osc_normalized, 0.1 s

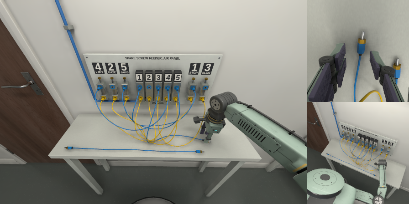R 611 -274 43, 10 -4 -99, -98 16 -10, 40. Base. Head 0 38. Camera 242 0 556, 79 0 -61, 0 -100 0

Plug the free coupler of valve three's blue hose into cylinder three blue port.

[-0.002, -0.003, 0.002, 0.000, -0.001, -0.023, 0.34, 0.000, 0.000, 0.000, 0.000, 0.000]
